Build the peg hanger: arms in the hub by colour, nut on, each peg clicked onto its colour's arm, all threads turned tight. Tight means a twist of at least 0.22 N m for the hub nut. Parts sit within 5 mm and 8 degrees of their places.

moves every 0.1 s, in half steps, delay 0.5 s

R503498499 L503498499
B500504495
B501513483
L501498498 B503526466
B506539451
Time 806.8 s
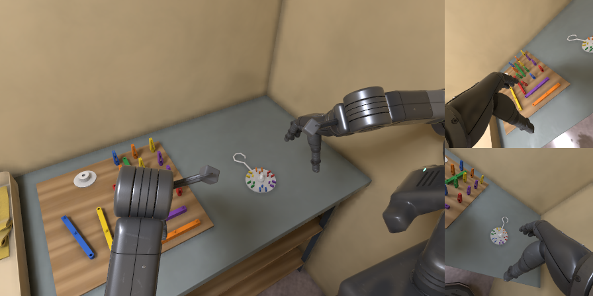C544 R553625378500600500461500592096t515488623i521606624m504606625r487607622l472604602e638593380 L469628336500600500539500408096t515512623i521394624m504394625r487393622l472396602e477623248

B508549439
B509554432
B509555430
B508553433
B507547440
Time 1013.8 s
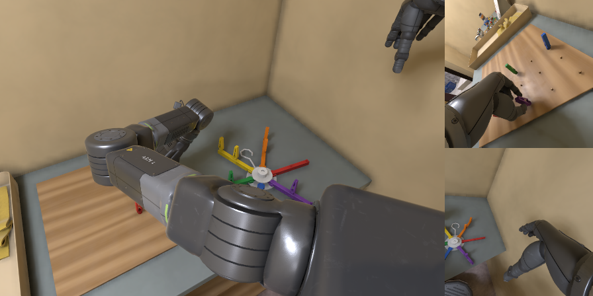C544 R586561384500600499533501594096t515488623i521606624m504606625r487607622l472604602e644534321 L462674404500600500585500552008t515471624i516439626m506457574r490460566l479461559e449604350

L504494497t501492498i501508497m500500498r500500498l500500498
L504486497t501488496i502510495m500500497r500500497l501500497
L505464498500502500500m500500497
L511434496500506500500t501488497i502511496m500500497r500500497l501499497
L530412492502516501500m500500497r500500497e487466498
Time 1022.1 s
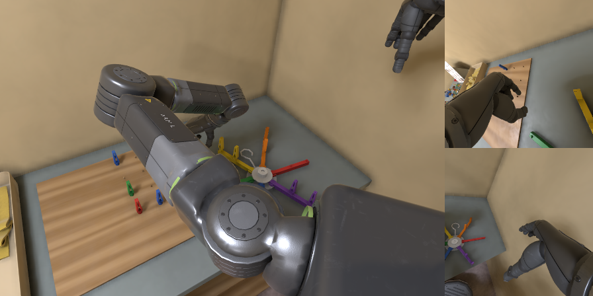C544 R586561384500600499533501594096t515488623i521606624m504606625r487607622l472604602e644535321 L483657415499599490595498467018t515476624i515430626m507457574r490460566l479461560e456577360

L404498419494440499500
L417502423494444499500
L432506432494452499500
L456520453497468501500
L474534470497480501500
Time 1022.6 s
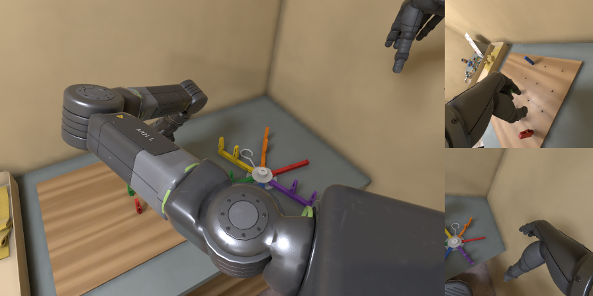C544 R586561384500600499533501594096t515488623i521606624m504606625r487607622l472604602e644535321 L454658404502599485600499509018t515476624i515430626m507457574r490460566l479461560e444580349

L491534487
L497524496
hold
L503502499
hold
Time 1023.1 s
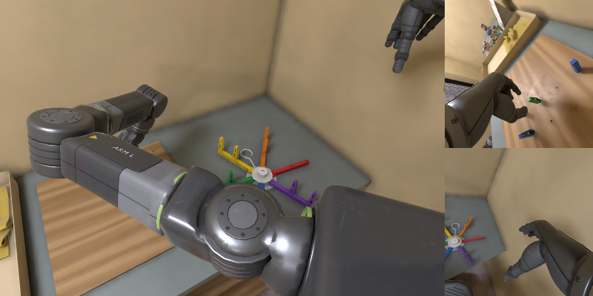C544 R586561384500600499533501594096t515488623i521606624m504606625r487607622l472604602e644535321 L435659388510598483587499549018t515476624i515430626m507457574r490460566l479461560e437583337

hold
hold
hold
hold
hold
L505502498
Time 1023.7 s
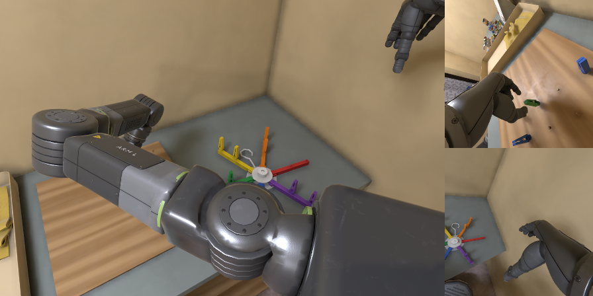C544 R586561384500600499533501594096t515488623i521606624m504606625r487607622l472604602e644535321 L433665387511598483585500552018t515476624i515430626m507457574r490460566l479461560e437584338

L505508498
L505522498
L503532499t500498500i500503500
L501536498t500496500i500505500
L501532498t500496500i500506500
L501518498t500496500i500506500
L501506498t500496500i501506500
Li501506500
Lt500497500i501506500
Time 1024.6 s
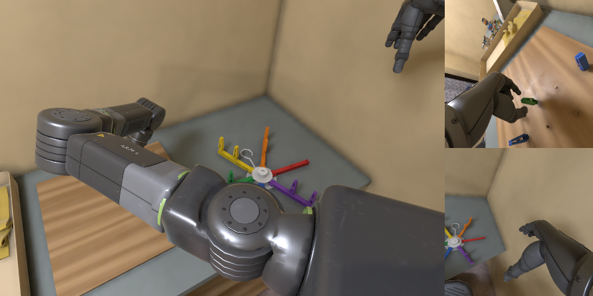C544 R586561384500600499533501594096t515488623i521606624m504606625r487607622l472604602e644535321 L434668387511598483585500552018t515476624i515430626m507457574r490460566l479461560e438584340

Lt499496500i500506500
Li500506500
Lt500499500i500503499
Lt501495498i501507497r500500499l500500499
Lt502491497i502510496m500500497r500500497l500500497
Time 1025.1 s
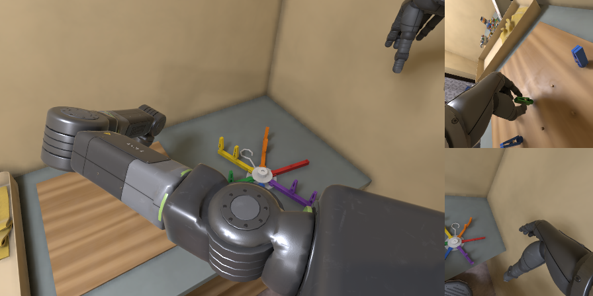C544 R586561384500600499533501594096t515488623i521606624m504606625r487607622l472604602e644535321 L434674387510598483585500552007t515470624i516440626m507457574r490460566l479461560e440585342

L502494496t502488496i502511495
L502486496i502510496m500500497r500500497l501500497
L505464498t501488497i502511496m500500497r500500497l501499498
L512436499t501489497m500500497l501499498
L533414500500502500500m500500497r500500497l500500498
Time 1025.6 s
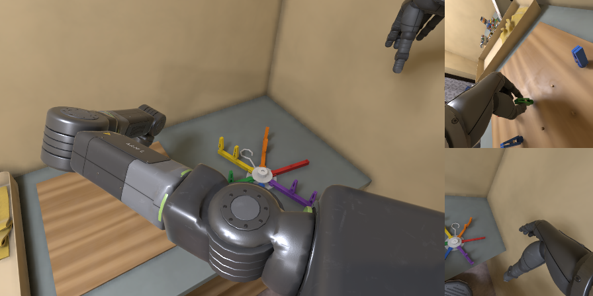C544 R586561384500600499533501594096t515488623i521606624m504606625r487607622l472604602e644535321 L434674387511598483585500552003t515469625i516444626m507457574r490460566l479461560e440585342

L566404505503504499500
L607418509503508499500m500500497r500500497l500500498
L642444512501510498500
L664472514501512498500
L674490516501512498500m500499498r499499498l500499498
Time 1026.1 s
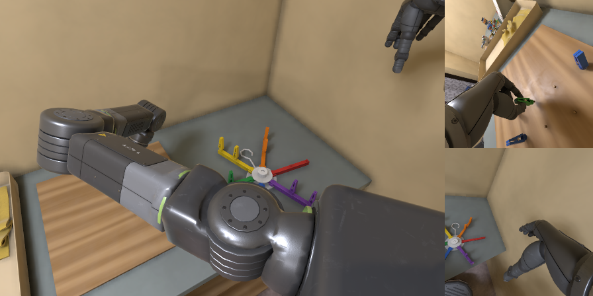C544 R586561384500600499533501594096t515488623i521606624m504606625r487607622l472604602e644535321 L435668387510598483585500552002t515467624i517444625m507457569r490460561l479460555e438584340

L670504515501510498500e573492588
L653518513502510496500e578494583
L625536508502508496500m500499498r500498499l500499499
L587556504
L548562501501502498500
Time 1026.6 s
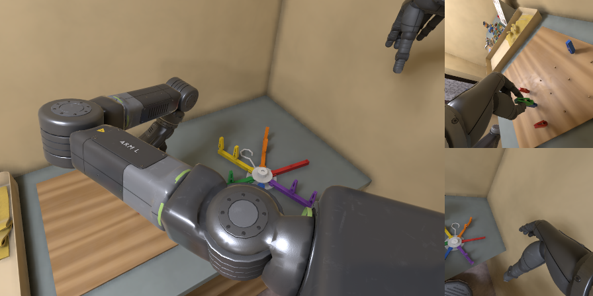C544 R586561384500600499533501594096t515488623i521606624m504606625r487607622l472604602e644535321 L460652389510598484589498546002t515467624i517444626m507457565r491460558l479460553e441582344

L520556501
L507538499
L502520496
hold
hold
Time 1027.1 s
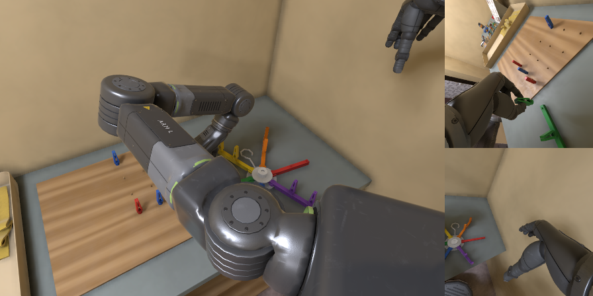C544 R586561384500600499533501594096t515488623i521606624m504606625r487607622l472604602e644535321 L493658392510598485592497540003t515467624i517444626m507455563r490458556l478458551e458582362

hold
hold
L501498498501502503500
L501500498503504504500
L502504496503504504500
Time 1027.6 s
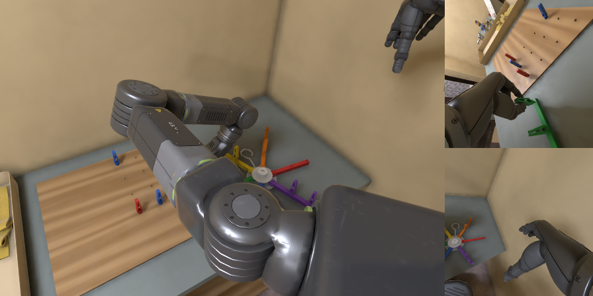C544 R586561384500600499533501594096t515488623i521606624m504606625r487607622l472604602e644535321 L496667393511598485592496539003t515467624i517444626m507455562r490458556l478458551e461586365

L503508495503502504500
L503510495
L502510496
L501510498
L500510500
L500508500
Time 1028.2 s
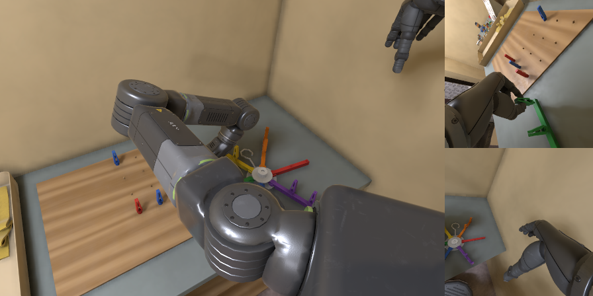C544 R586561384500600499533501594096t515488623i521606624m504606625r487607622l472604602e644535321 L496667393509599486593497537003t515467624i517444626m507455562r490458556l478458551e462586365

L501508498
L501508498
hold
Lt503489497
hold
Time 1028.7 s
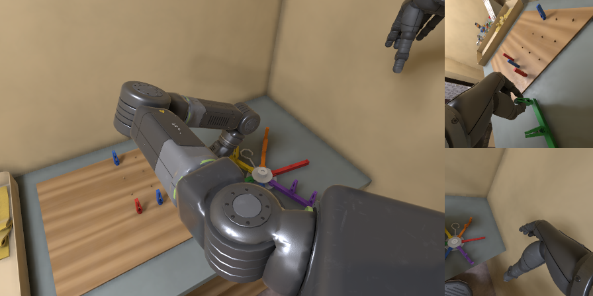C544 R586561384500600499533501594096t515488623i521606624m504606625r487607622l472604602e644535321 L496670393508599486593498537003t515467624i517444626m507455562r490458556l478458551e463587366

hold
Lt503485495i502516494
Lt504484495
L499508497i503517494
L499512497
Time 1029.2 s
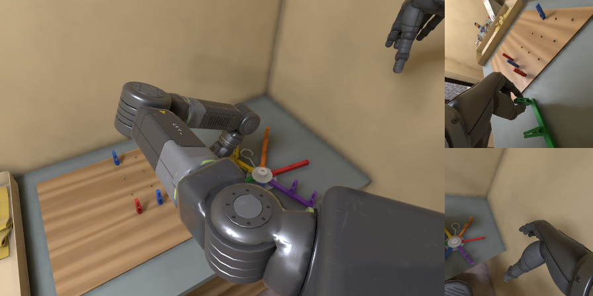C544 R586561384500600499533501594096t515488623i521606624m504606625r487607622l472604602e643535321 L496671393508599487593498537003t514467624i517444625m507455562r490458556l478458551e463587366

L499514497
L502516496
L502516496
hold
Lt501484495i503517493
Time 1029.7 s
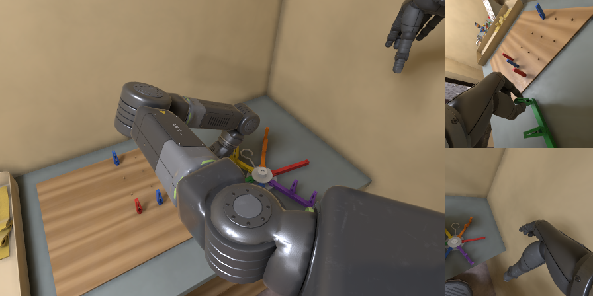C544 R586561384500600499533501594096t515488623i521606624m504606625r487607622l472604602e643535321 L496671393508599487593498537002t515467624i516445626m507455562r490458556l478458551e463588366

hold
hold
L501506498
L501502498
L501500498
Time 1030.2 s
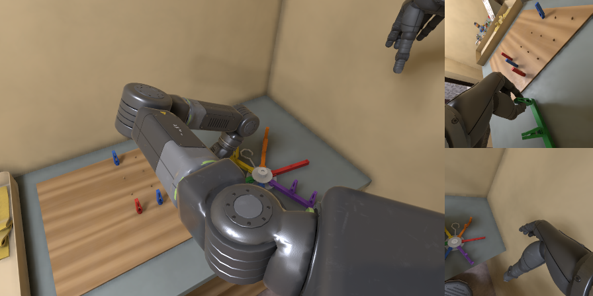C544 R586561384500600499533501594096t515488623i521606624m504606625r487607622l472604602e643535321 L496672393508599487593498537002t515467624i516445626m507455562r490458556l478458551e463588366

L501496498
L502496496500498500500
L503498493500496500500t501487496i500513495
L503498493500496500500t500496499i500504499
Lt500501500i501500500
L502496496t500501500i501499500
L500492496t500499500i501501500
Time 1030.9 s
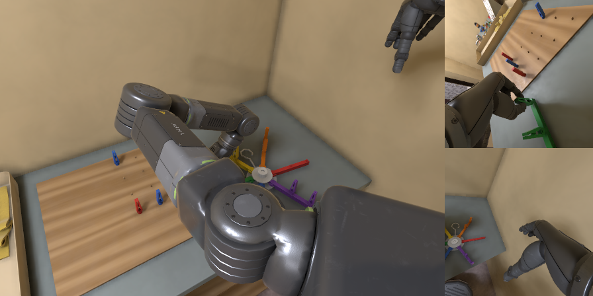C544 R586561384500600499533501594096t515488623i521606624m504606625r487607622l472604602e643535321 L496672393508599487593498537002t516467624i518445626m507455562r490458556l478458551e463588366

L496474498t500500499i500500499e496486498
L490454502502500501500t500503500i500497500e486478491
L470444508504498502500t500510500i499486499m500501504r500500503l500501503e472474480
L442450515507496503500t500510500i498487499m500502507r500501503e462478473
L401468526511494505500t500506500i498491499m500501508r500502507l501502506
